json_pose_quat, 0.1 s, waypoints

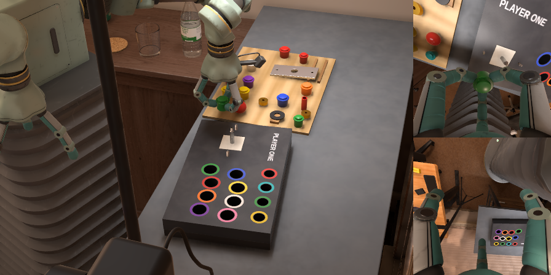R 306 -168 274, 0 0 -100, 0 100 0, 142, tips 0 -82 147, 71 41 147, -71 41 147. L 357 315 129, 0 0 -100, 98 -22 0, 24, tips 0 22 132, 16 -9 132, -17 -9 131. Base. Camera 1208 -625 1022, -55 57 -61, 74 67 -5
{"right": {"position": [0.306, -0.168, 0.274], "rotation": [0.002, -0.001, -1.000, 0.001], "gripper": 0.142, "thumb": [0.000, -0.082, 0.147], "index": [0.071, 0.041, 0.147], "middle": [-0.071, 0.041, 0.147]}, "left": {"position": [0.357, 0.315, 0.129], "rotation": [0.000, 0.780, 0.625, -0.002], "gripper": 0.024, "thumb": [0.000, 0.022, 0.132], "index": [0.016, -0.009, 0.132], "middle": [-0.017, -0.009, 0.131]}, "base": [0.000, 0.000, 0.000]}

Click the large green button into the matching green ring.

{"right": {"position": [0.305, -0.169, 0.274]}, "left": {"position": [0.392, 0.250, 0.124], "rotation": [0.001, 0.781, 0.625, -0.001], "gripper": 0.010, "thumb": [0.000, 0.018, 0.130], "index": [0.010, -0.005, 0.127], "middle": [-0.009, -0.005, 0.127]}}
